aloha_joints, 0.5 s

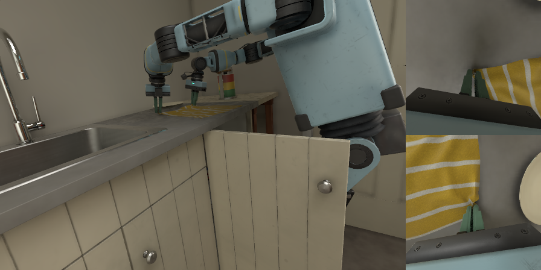R joints 98 22 -86 75 77 -73 -33, 608 -95 930, 21 15 -97, 98 -8 20, 2. L joints 102 12 -91 52 78 -73 3, 671 113 935, 24 -2 -97, -62 -77 -14, 8. Torso joints 469. Base. Camera -94 836 1064, 56 -78 -26, -83 -55 -12
[1.774, 0.208, -1.587, 0.909, 1.357, -1.277, 0.045, 0.07, 1.705, 0.392, -1.507, 1.305, 1.335, -1.270, -0.583, 0.02, 0.469, 0.000, 0.000, 0.000]

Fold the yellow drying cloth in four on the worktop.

[1.767, 0.048, -1.545, 0.541, 1.450, -1.377, -0.189, 0.27, 1.703, 0.307, -1.475, 1.090, 1.451, -1.350, -0.725, 0.22, 0.469, 0.000, 0.000, 0.000]
